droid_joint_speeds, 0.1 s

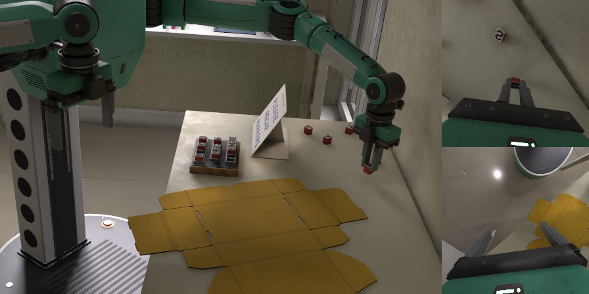R joints 127 69 -109 119 -71 98 -131, 460 -351 274, 0 0 -100, 0 100 0, 110. L joints 91 28 -107 51 101 -78 -86, 779 305 46, 0 1 -100, 95 -32 0, 19. Torso joints 533. Base. Camera 1194 -988 754, -50 73 -47, 81 58 6

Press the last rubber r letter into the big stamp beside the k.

[-0.02, 0.00, -0.01, 0.01, -0.02, -0.02, 0.00, 0.00, 0.21, 0.41, 0.11, 1.02, -0.22, 0.04, -0.69, 1.00, 0.013, 0.000, 0.000, 0.00]
